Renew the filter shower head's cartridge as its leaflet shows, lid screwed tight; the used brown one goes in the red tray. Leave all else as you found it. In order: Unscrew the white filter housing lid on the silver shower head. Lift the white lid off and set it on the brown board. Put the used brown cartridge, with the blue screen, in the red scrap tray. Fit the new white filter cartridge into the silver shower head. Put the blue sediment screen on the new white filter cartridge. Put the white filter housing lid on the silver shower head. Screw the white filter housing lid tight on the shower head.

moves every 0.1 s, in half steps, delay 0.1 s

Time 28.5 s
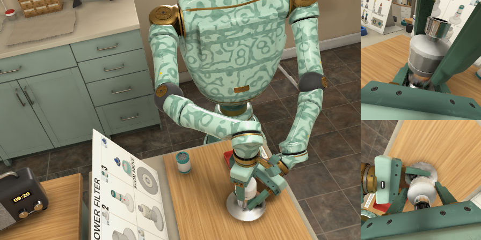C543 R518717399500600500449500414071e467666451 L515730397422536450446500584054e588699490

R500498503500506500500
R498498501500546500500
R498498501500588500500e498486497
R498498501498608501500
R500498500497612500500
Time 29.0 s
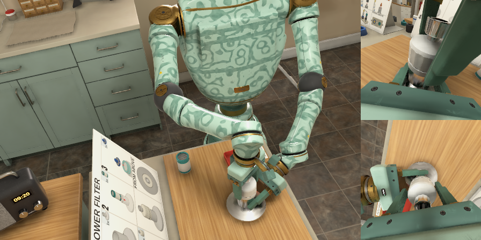C543 R517717399500600500417500444071e467664451 L515730397422536450446500584053e587699490

R501500502499612498500
R500498503499614498500
R498498501497612500500
R498498501498612501500
R500498500500612500500e500484497
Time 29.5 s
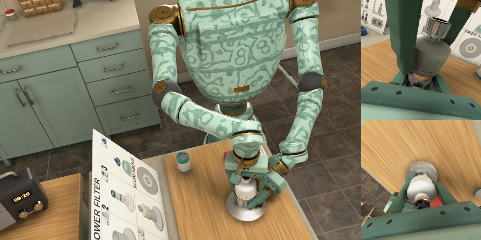C543 R518717399500600499410500543071e466662450 L515730397422536450446500584053e587699490

R501498502499610498500
R498498501499610498500
R500498503499612498500
R498498501500612500500
R500498500500612500500
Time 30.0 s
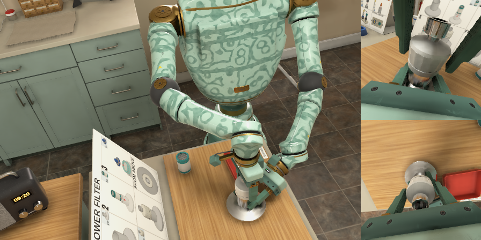C543 R518717399500600500492500600071e466659450 L515730397422536450446500584053e587699490

R501498502497612500500e499482496
R500500503497612500500
R498498501499610498500
R498498501499610498500
R500498503499610498500
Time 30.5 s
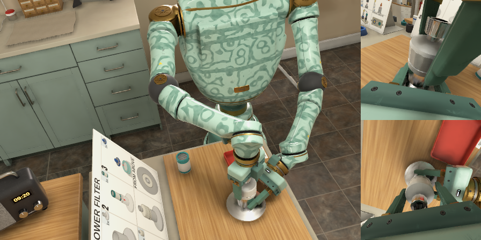C543 R517717399500600500582500558071e465655449 L515730397422536450446500584053e587699490

R501498502499612498500
R500498500499612498500e503480498
R501498502499606498500
R500498503500564500500
R500498503500524500500
